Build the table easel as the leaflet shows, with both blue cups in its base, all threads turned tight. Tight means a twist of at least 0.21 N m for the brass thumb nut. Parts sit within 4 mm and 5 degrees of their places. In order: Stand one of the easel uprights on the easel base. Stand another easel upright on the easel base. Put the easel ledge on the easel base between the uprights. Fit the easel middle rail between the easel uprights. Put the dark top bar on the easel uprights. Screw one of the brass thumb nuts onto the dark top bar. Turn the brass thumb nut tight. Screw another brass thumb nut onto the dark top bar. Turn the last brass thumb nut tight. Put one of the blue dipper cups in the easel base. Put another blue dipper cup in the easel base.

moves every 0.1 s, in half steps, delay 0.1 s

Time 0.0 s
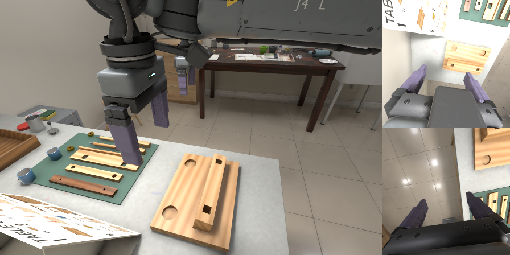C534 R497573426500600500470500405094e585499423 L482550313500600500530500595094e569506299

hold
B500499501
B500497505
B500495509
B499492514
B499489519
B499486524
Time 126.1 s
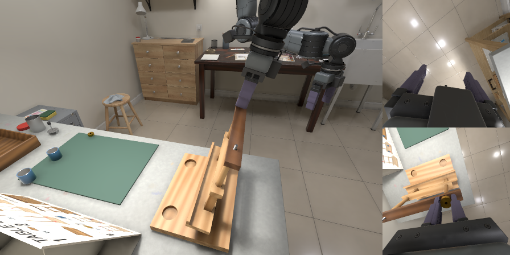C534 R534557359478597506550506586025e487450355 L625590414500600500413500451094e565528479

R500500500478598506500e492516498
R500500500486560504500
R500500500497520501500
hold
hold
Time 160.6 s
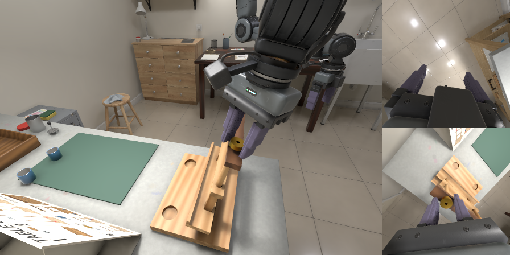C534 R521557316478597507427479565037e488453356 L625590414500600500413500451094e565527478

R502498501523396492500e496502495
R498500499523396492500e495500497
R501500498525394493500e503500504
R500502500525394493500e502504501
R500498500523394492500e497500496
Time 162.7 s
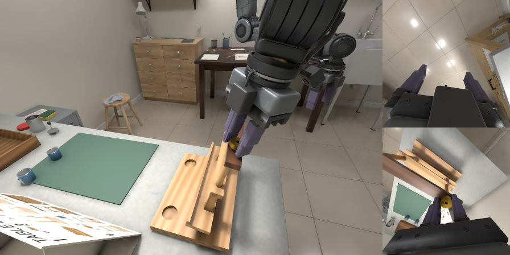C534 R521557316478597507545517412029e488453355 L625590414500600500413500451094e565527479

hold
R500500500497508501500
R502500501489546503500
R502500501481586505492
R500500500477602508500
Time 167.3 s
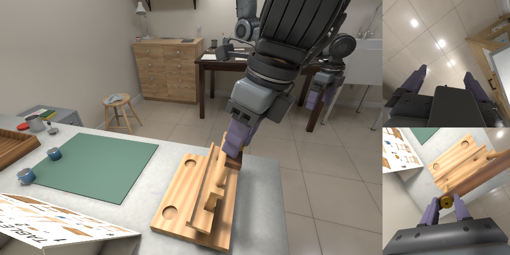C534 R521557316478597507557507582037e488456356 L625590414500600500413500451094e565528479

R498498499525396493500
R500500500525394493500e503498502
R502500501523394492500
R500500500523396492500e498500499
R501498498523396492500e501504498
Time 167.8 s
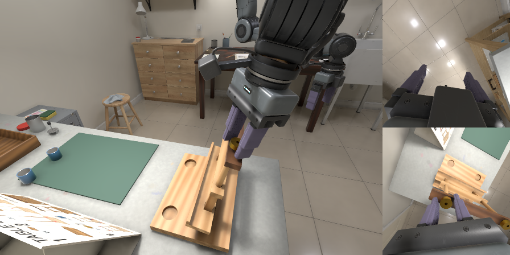C534 R521557316478597507450483585037e488453355 L625590414500600500413500451094e565528479

R500502500525396493500e503504504
R500500500523394492500e501502498
R502500501523394492500
R500500500522396494500e500500500
R500500500524396495500e499506502
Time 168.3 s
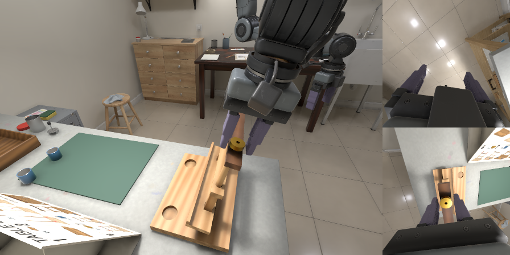C534 R521557316478597507402478498037e488453355 L625590414500600500413500451094e565527478

R498500499525396493500e498502499 Le501502503
R500498500523394492500e497498496
R500498500523394492500e499498497
R499502502525396493500e503502499
R500500500525396493500e502502501
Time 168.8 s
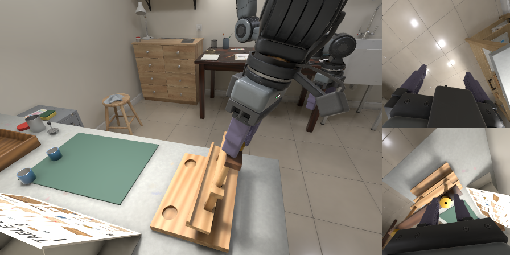C534 R521557316478597506451495413037e488453355 L625590414500600500413500451094e565527479

R501500498525394493500e501500503
R501500498525394493500e501500503
R502500501522402494500
R500498500514440496500
hold
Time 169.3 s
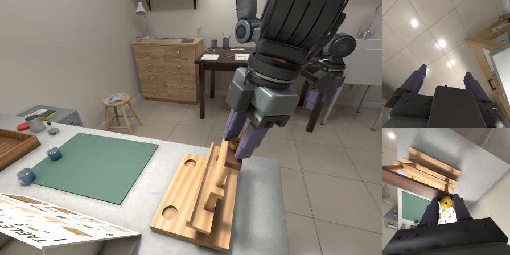C534 R521557316478597507538515409037e488452355 L625590414500600500413500451094e565528479

R499500502501498498500
hold
hold
R500500500500502500492
hold
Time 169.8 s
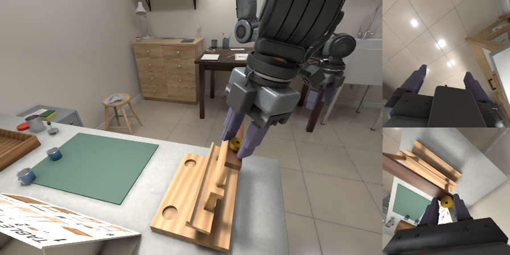C534 R521557316478597507545516412037e488451355 L625590414500600500413500451094e565528479

hold
hold
hold
R500500500500500500492
hold
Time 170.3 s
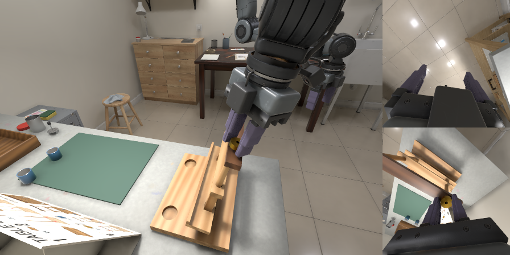C534 R521557316478597507545516412028e488451355 L625590414500600500413500451094e565528479

hold
R500500500499506502500
R500500500489544503492
R500500500481584505500
R500500500477602508500
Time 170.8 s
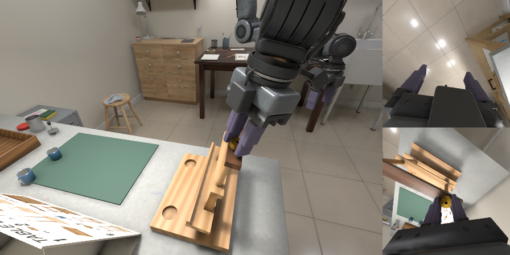C534 R521557316478597507531513406027e487452355 L625590414500600500413500451094e565528479

R500500500477606508500
R500500500475604507500
R500500500475604507500
R500500500477606508500e503510506
R500500500477606508500
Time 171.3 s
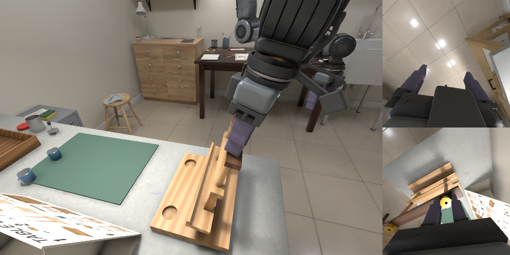C534 R521557316478597507429489430027e487458356 L625590414500600500413500451094e565528479

R500500500475604507500e501500498
R498500499475604507500e497494496
R498500499475606507500e499496497
R500500500477606508500e503500502
R500500500477604508500
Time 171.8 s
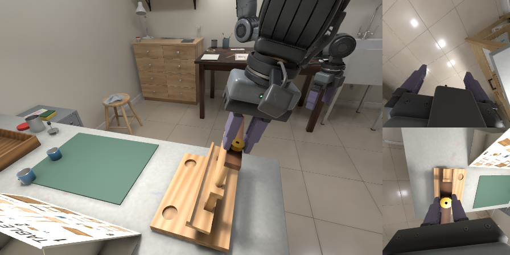C534 R521557316478597507406477527027e487458356 L625590414500600500413500451094e565527479

R500500500477604508500e502500501
R498500499477606508500
R498500499477606508500e502500501
R498500499477604508500e502496501
R498500499477604508500e502498501
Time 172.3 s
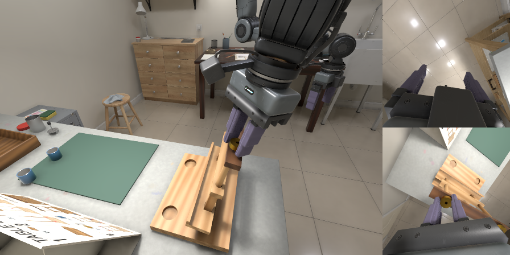C534 R521557316479597507476488596027e487458356 L625590414500600500413500451094e565528479

R497500501476606510500e503500504
R497500501477606508500
R500500500477606508500e503502504
R500500500477604508500e503496502
R500500500475604507500e497500498
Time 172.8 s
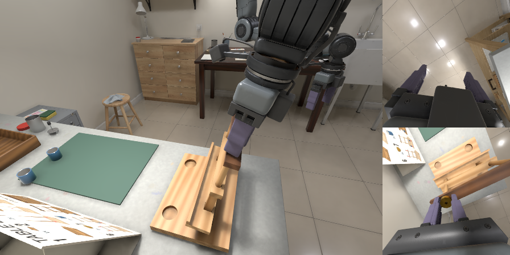C534 R521557316478597507570511571027e487458356 L625590414500600500413500451094e565528479

R500500500475606507500e498502499
R500500500477606508500
R500500500478598506500
R499500502486560504500
hold
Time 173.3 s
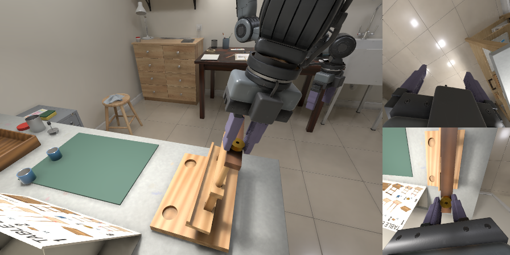C534 R521557316478597507596523482027e487461356 L625590414500600500413500451094e565528479

R500500500500502500500
hold
R500500500500500500510
hold
hold
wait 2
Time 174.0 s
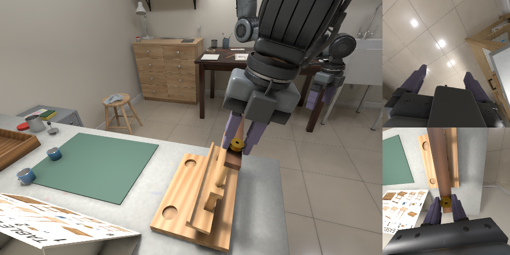C534 R521557316478597507595523478027e487461356 L625590414500600500413500451094e565527479

hold
R502500501502492501500
R502500501511454497500
R500500500519416495500
R498500499522400494500e497478496
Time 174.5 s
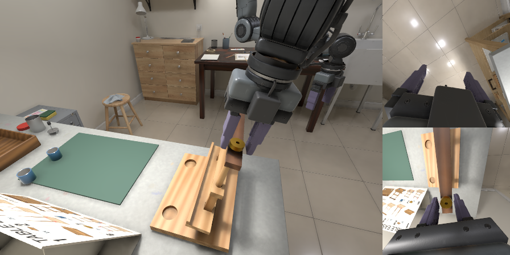C534 R521557316478597507598522504037e487460356 L625590414500600500413500451094e565527479

R500500500523396492500
R500500500525394493500
R500500500525394493500
R502500501525396493500
R498500499525396493500
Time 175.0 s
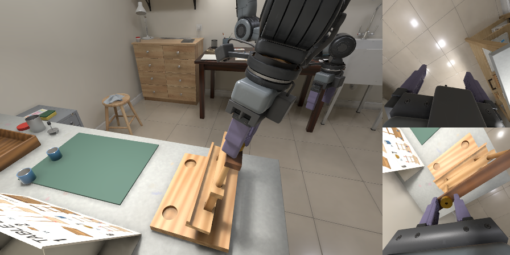C534 R521557316478597507548505588037e488455356 L625590414500600500413500451094e565528479

R500498500523394492500e498490495
R500498500523396492500
R500500500525396493500e501500503
R502500501525394493500e503506502
R500502500523396492500e498502499
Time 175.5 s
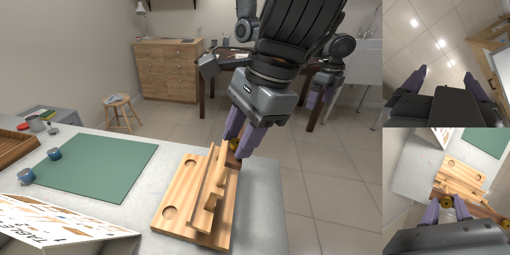C534 R521557316478597507451483585037e488453356 L625590414500600500413500451094e565528479

R500500500523396492500e498498499
R500500500523394492500e499498497
R500500500523394492500e499500497
R501500498523396492500e501500498
R500500500525396493500e502502501
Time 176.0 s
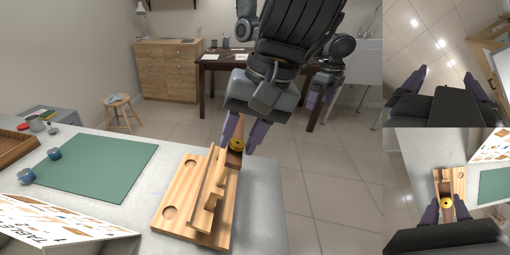C534 R521557316478597507402478498037e488453355 L625590414500600500413500451094e565527479

R500498500525394493500e502500501
R500498500523396492500e499498497
R500500500523394492500e499498497
R500502500523394492500e501500498
R500500500523396492500e501502498
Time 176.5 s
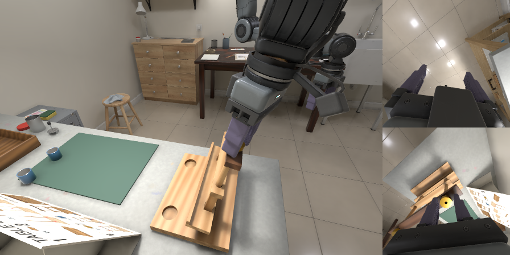C534 R521557316478597507443493418037e488453355 L625590414500600500413500451094e565528479

R500500500525396493500e501502503
R500500500525394493500e502500501
R500500500522402494500
R501498498514440496500
R500500500
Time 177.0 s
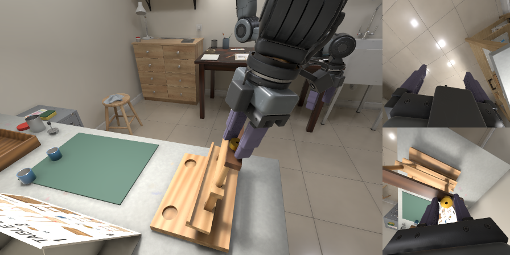C534 R521557316478597507542516411037e489452356 L625590414500600500413500451094e565528479

R499500502500498500500
hold
hold
R500500500500500500492
hold
hold
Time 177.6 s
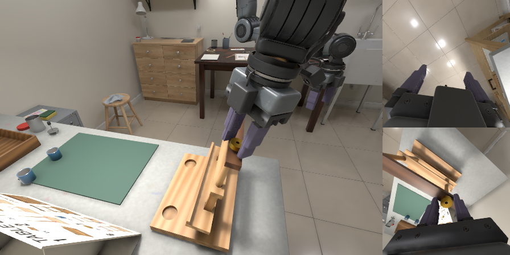C534 R521557316478597507546516412037e488451355 L625590414500600500413500451094e565528479

hold
R500500500500500500492
hold
R500500500498508499500
R500500500489546503500
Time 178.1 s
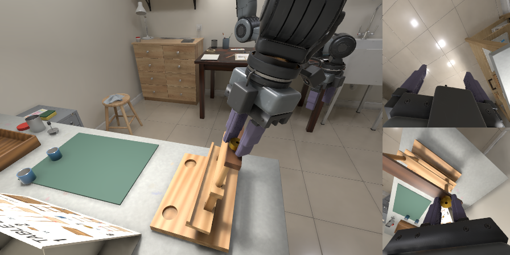C534 R521557316478597507543516411027e488451355 L625590414500600500413500451094e565528479

R500502500481586505492
R500502500478602506500
R500500500477604508500
R500500500477604508500
R500500500475606507500
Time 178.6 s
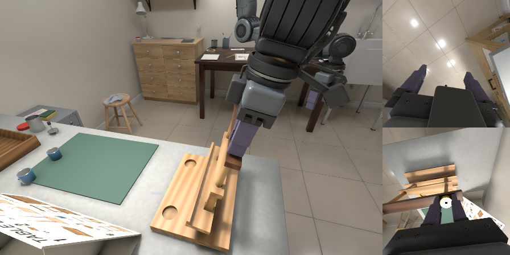C534 R521557316478597507454496411027e487457356 L625590414500600500413500451094e565528479

R498500499475606507500
R498500499477604508500e501504503
R500500500477604508500e503496502
R500500500475604507500e499496497
R500500500475606507500
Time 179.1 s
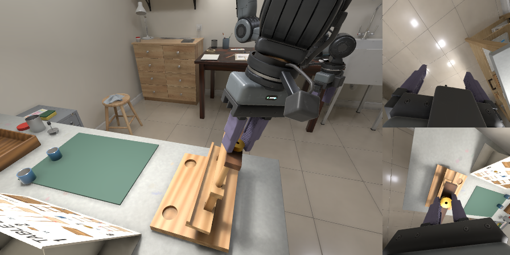C534 R521557316478597507403479485027e487459356 L625590414500600500413500451094e565528479

R500500500477606508500e503502504
R500500500477604508500e503494502
R498500499477604508500
R498500499475606507500e499502497
R498500499475606507500e499496497
